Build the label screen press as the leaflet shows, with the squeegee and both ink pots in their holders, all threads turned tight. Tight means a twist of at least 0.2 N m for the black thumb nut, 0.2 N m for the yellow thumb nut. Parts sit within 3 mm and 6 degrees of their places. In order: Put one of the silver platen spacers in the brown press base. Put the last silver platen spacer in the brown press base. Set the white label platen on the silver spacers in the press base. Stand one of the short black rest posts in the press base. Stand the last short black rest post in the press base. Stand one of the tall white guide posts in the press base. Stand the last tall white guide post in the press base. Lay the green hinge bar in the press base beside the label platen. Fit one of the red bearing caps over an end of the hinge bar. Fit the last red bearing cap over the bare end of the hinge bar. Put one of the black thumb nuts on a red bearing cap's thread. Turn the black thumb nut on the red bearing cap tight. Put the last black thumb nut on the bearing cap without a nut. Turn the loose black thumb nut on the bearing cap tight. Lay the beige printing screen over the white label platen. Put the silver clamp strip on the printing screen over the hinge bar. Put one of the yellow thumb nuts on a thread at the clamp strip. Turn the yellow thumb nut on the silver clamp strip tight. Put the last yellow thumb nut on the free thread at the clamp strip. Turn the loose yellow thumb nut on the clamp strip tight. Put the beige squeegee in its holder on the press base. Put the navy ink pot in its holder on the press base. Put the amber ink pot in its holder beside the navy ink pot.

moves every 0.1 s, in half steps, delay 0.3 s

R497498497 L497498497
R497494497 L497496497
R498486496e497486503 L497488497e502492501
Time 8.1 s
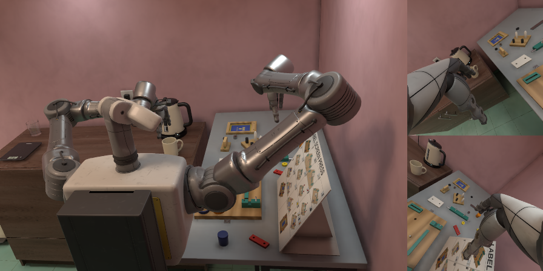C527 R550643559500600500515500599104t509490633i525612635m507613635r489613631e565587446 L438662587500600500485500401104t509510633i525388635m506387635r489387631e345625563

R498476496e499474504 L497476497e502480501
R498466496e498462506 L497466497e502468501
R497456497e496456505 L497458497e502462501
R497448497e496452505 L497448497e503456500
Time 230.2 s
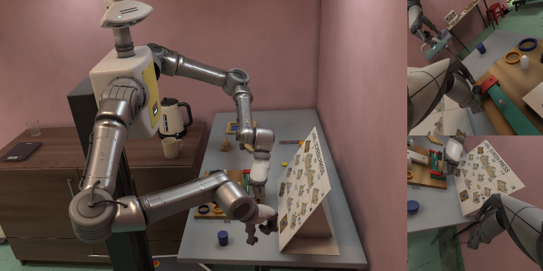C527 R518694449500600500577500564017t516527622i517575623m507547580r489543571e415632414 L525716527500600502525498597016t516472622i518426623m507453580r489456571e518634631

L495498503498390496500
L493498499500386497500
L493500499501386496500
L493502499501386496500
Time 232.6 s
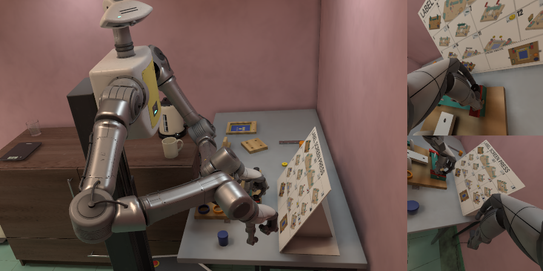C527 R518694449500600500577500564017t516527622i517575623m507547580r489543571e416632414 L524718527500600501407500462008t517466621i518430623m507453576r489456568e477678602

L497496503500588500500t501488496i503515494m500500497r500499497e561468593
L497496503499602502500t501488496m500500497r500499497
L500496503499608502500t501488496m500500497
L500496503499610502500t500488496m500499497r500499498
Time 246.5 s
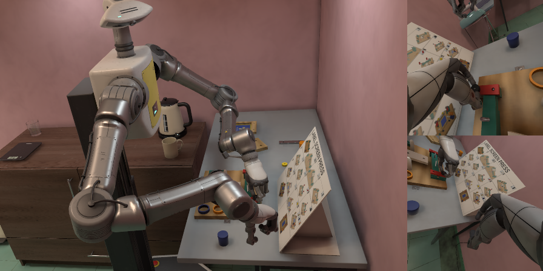C527 R518694449500600500577500564017t516527622i517575623m507547580r489543571e415632414 L525717528500600500466500594008t517465623i518429624m507453579r489457570e505654638

L500498500502548501500t503472487m500500497r500500497
L499498502502552501500t503472488i504526486m500500497r500500497
L499496502500552500500t503472487m500500497r500499497
L497496500500552500500t503472487m500500497r500499497
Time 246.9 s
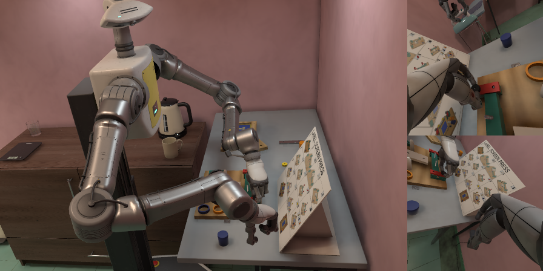C527 R518694449500600499577500564017t516527622i517575623m507547580r489543571e415632414 L525717527500600500482500598007t517465622i520431623m507453574r489456566e509649638

L497496500500550500500t503472487m500500497
L497496500499548502500t503472487m500499497r500499498
L497496500499548502500t503472487
L497498500500550500500t503472487r500498499
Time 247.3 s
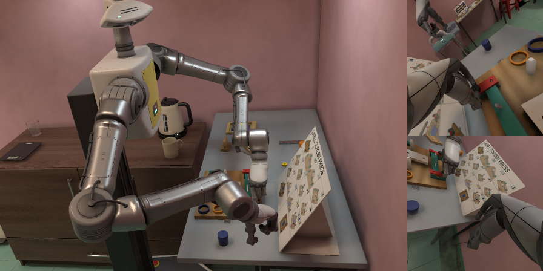C527 R518694449500600499577500564017t516527622i517575623m507547580r489543571e415632414 L525717527500600501521499598007t517466622i518432623m507453571r489456562e520630630

L496498502500554500500t503472487m500499499
L497498500500554503500t503472487
L497498500500554503500t503472487
L497496500500554500500t503472487
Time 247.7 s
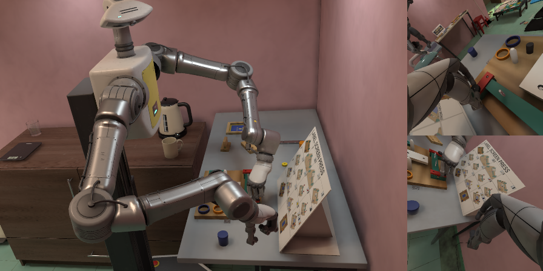C527 R518694449500600499577500564017t516527622i517575623m507547580r489543571e415632414 L525717527501600501555499584008t517466622i518431623m507452568r489454561e523623621

L497498500500554500500t503472487e490506438
L497498500502554501500t503472487
L497498500502556501500t503472487
L497498500502556501500t503472487
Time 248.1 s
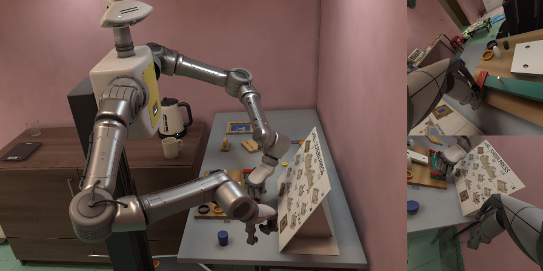C527 R518694449500600499577500564017t516527622i517575623m507547580r489543571e415632414 L525717527500600500583500556008t517466622i518431623m507451567r489453560e521628613

L497498497500554500500t503472488
L495498496500554500500t503473488
L495496496502544501500t503473488
L495496496503522500500t503473488
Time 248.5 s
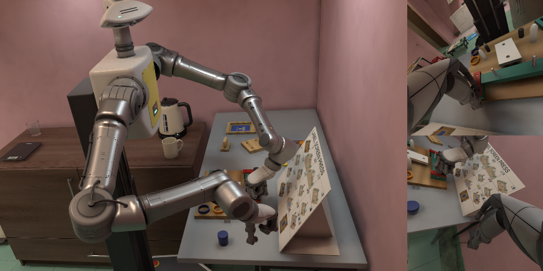C527 R518694449500600499577500564017t516527622i517575623m507547580r489543571e415632414 L525718528500600500598500519008t517465622i518431624m507451567r489453560e518629600

Lt503473488
Lt503473488
Lt503473488
Lt501486495i502514494
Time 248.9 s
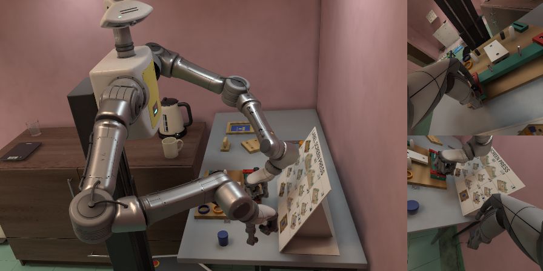C527 R518694449500600500577500564017t516527622i517575623m507547580r489543571e415632414 L525718527500600500600500496007t517465622i518431624m507451567r489453560e515629591

L494496501t500501500i500501500
Li500499500
hold
L497498503500498500500t500500499i500499500
L497496503500492500500e501496498
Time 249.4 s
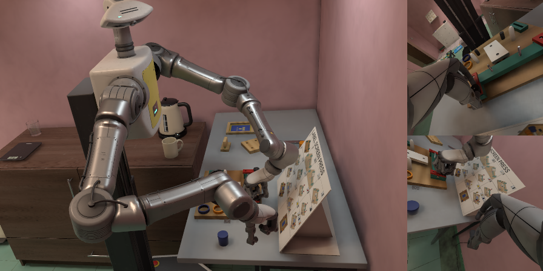C527 R518694449500600500577500564017t516527622i517575623m507547580r489543571e415632414 L525718527500600500600500495008t517466622i518430624m507451567r489453560e515629591

L497496503500478500500t499504500i499495500m500500501e506496512
L497498503500460500500t499506500m500501506r500502505
L496500505500462500500i500497499r500503507
L498500506500480500500t499502500i500501499m500500506r500503507
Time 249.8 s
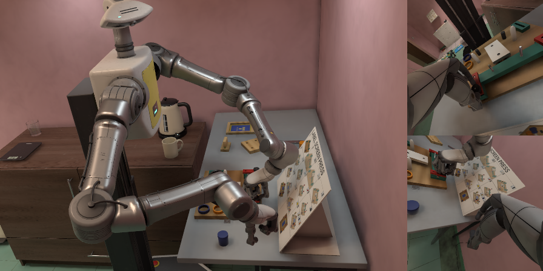C527 R518694449500600500577500564017t516527622i517575623m507547580r489543571e415632414 L525717527500600500600500498011t517468622i518429624m507451567r489453560e516629591

Lm500500506r500501506
Li500501500m500501506
L497498500
Lr500500501
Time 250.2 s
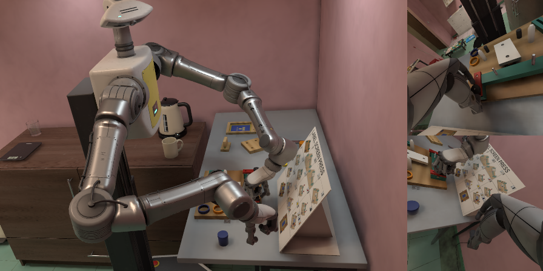C527 R518694449500600500577500564017t516527622i517575623m507547580r489543571e415632414 L525717527500600501598500521018t516473622i517425623m507452574r489456567e518629598

Lm500500501
L499498504
hold
L499498502
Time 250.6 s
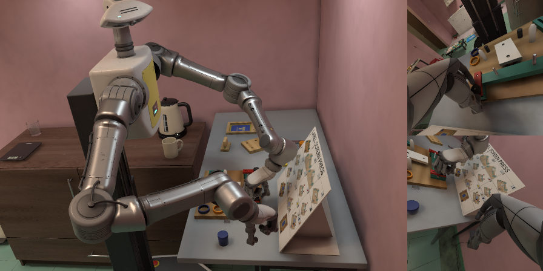C527 R518694449500600500577500564017t516527622i517575623m507547580r489543571e415632414 L525718527500600501598500521017t516473622i517426623m507453579r489457571e518629598

hold
hold
Lt500499500i500501500
Lt501496500i501504500
